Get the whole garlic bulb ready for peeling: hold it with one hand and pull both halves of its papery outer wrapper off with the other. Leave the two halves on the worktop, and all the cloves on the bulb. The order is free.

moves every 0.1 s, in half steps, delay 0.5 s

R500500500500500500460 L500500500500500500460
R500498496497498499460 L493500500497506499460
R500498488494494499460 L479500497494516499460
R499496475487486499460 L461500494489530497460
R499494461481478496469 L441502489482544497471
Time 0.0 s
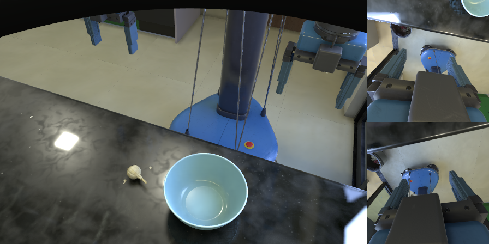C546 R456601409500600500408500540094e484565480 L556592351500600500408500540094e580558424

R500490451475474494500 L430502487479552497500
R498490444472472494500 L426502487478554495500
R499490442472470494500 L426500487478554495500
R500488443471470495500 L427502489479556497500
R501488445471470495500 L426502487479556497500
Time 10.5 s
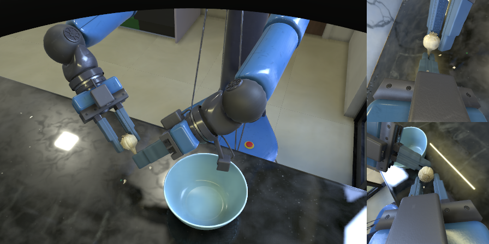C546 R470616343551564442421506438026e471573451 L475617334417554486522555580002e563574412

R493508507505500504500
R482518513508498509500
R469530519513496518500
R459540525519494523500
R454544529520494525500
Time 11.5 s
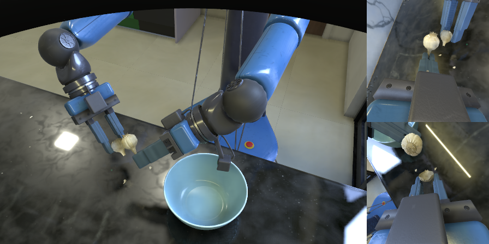C546 R460627350541579454423502436026e468571449 L475617334417554486522555580002e563574412

R500518500
hold
R500500500
hold
hold
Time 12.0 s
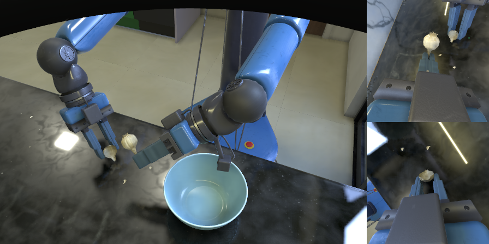C546 R455637353533587463425500434026e467566446 L475617334417554486522555580002e563574412

hold
hold
hold
R496482505
R494462509
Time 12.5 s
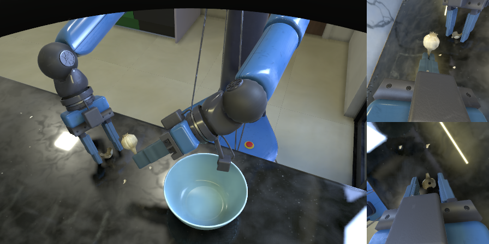C546 R454638353533587463425500434044e466565445 L475617334417554486522555580002e563574412

R502446503495502496500
R516434492491504489500
R533426477487504482500
R548424463482504478500
R554426459480506475500
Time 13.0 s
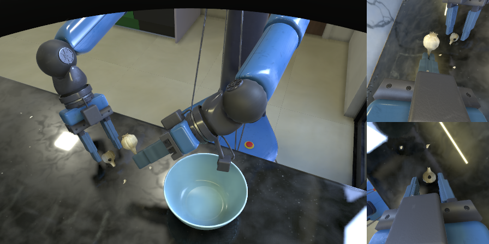C546 R454634354533587463425500434044e467568448 L475617334417554486522555580002e563574411

R554430459480506475500
R548450460485504479500
R540474466489502486500
R528498473
R521514480
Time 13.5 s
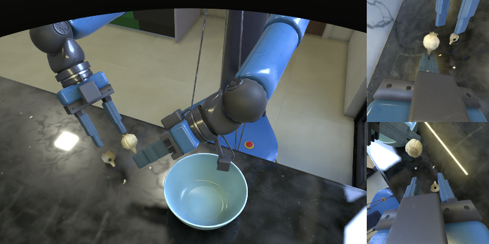C546 R463615347544574449422504437044e469572450 L475617334417554486522555580002e563574412

R511512488
hold
hold
hold
hold
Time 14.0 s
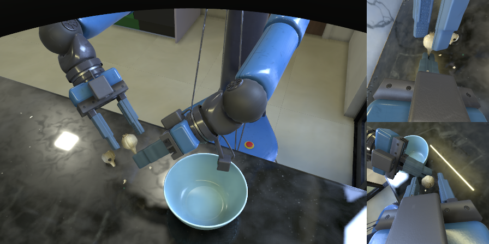C546 R473609338551564442422507438044e472570447 L475617334417554486522555580002e563574412

R500500500500500500473
hold
R500498500
hold
hold
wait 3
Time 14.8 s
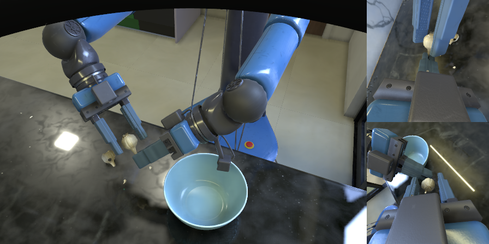C546 R473610338551564442422507438044e472569446 L475617334417554486522555580002e563574412

hold
R502496499
R502492496
R505488492
R506488491
R506484491
R508482490
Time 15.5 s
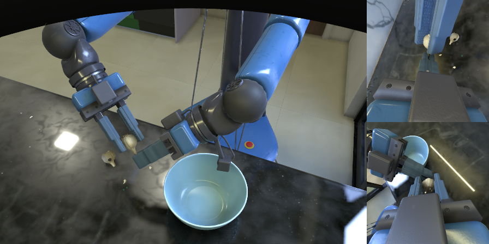C546 R473610338551564443422507438029e472569446 L475617334417553486522555580002e563574412

hold
hold
hold
hold
hold
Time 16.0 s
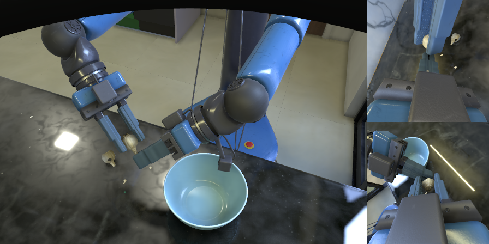C546 R474607336550565443422507438029e472568445 L475617334416553486521555581002e563574411

R498490501
R494480506
R484468520 L502502499497500495500
R474466533 L503508501494500490500
R474486542 L501516502489500483500
R481518545498498501500 L501522502484498475500
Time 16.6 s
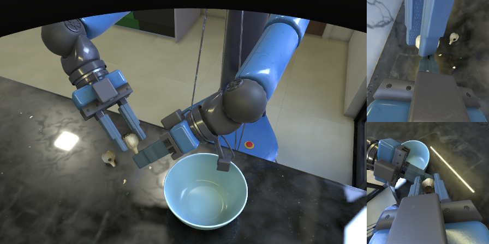C546 R475607336551564442422507438029e472567445 L475617334417554486522555580002e563574412

R494546539497496502500 L502522499482498471500
R501560532497496502500 L503524498482498471500
R506566529498496504500 L503524498483500473500
R506568529 L503524498483500473500
R506568529498498504500 L503524498482498471500
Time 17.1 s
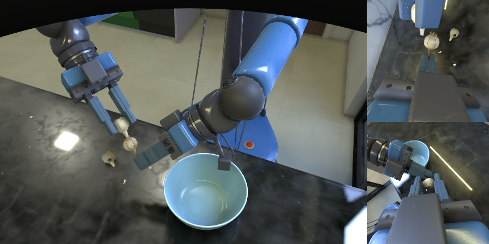C546 R470601343550564442422506438029e471574451 L476620334422561482528558577002e561575413

R504566528 L504522500480498472500
R503558524497498502500 L504520500481500474500
R503546520 L504520500484500475500
R502536511499498503500 L502522499488498481500
R501530506501498502500 L502528499493498488500
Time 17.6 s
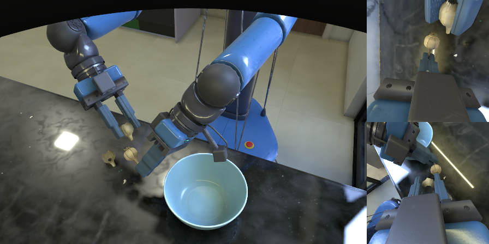C546 R470619352551564442423503436029e473583460 L476627333441575470543561567002e557575416

R501524502 L502528499
R500518500500500500515 L502524499499500498513
R500510500 L503514501
R500504500
hold
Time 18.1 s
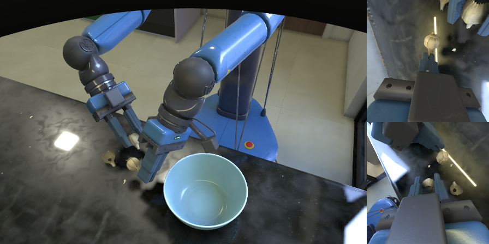C546 R471632357550564442425500434029e474586463 L477633333458581458555559559002e552574418

hold
L500500500
hold
hold
hold
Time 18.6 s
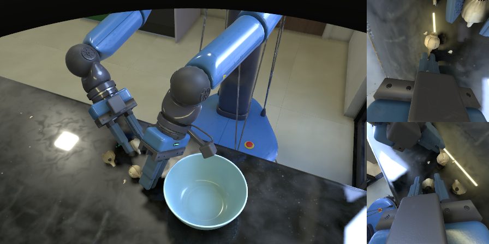C546 R471636357550564442425500434044e474585463 L478637333459581457556559558015e552573418

hold
R494488506 L506488506
R490474514 L513474513500500500515
R484462520 L517460520
R482452523 L522448524
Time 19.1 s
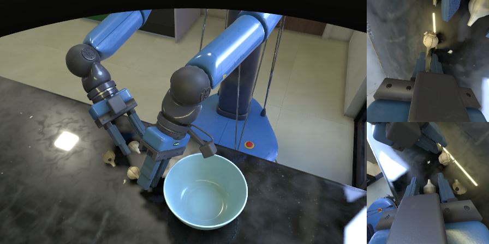C546 R471636357550564442425500434044e474585463 L478637333459581458556559558015e552573418

R478442528 L524436527
R474438530 L523430526
R477448524 L519440519
R485466517 L513460513
R493484507 L506482506
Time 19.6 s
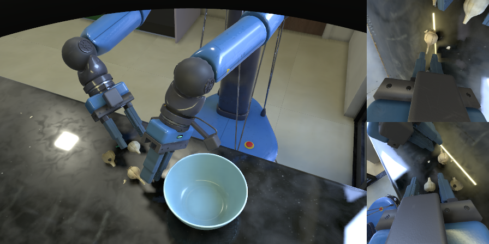C546 R468630360550564442425500434044e474588466 L480631336459581458556559558016e556581423

R498494501 L501494502
hold
hold
hold
hold
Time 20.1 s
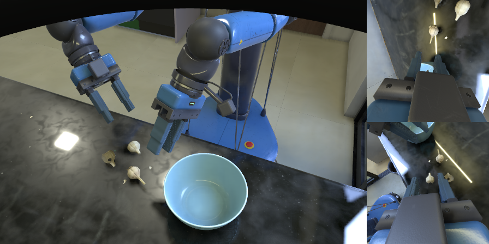C546 R463617367550564442425500434044e472589469 L486616342460581457556559558030e560585427

hold
hold
hold
hold
hold
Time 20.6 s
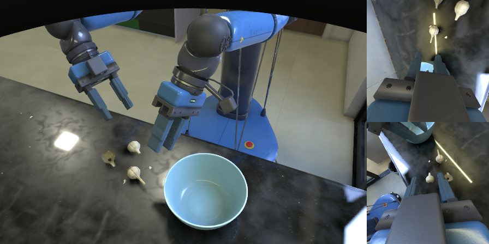C546 R463617366550564442425500434044e472589469 L486616342460581458556559558030e560585427

hold
hold
hold
hold
hold
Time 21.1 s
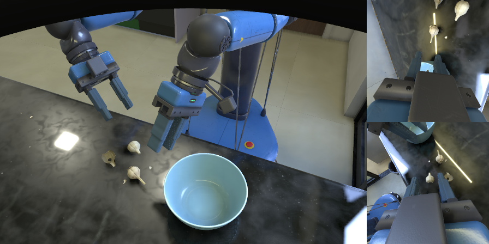C546 R463617366550564442425500434044e472589469 L486616342460581458556559558030e559585427

done
